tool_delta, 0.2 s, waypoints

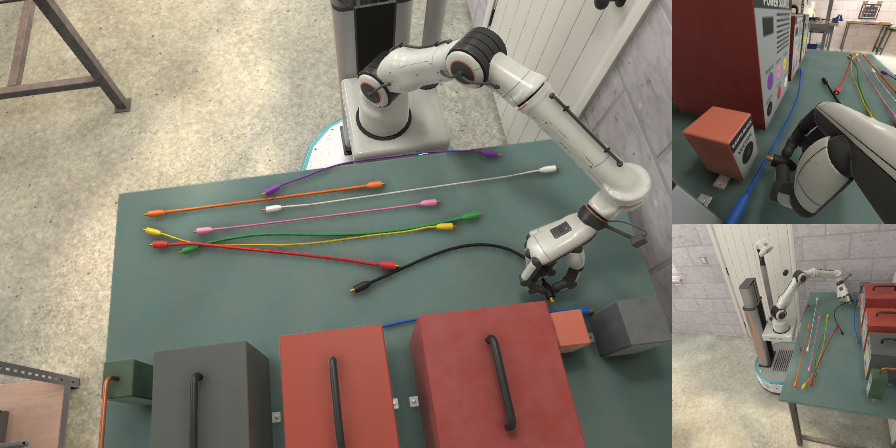R 413 1185 323, 4 85 -53, -100 0 -7, 4, tips 24 49 154, 25 83 157, 9 64 89, -14 61 80, -31 59 72. Base. Camera 2021, -7 92 40, 100 7 0

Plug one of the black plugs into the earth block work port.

R521500517496499504496t501512495i502489494m500500500r500500500l501499500 B500500500
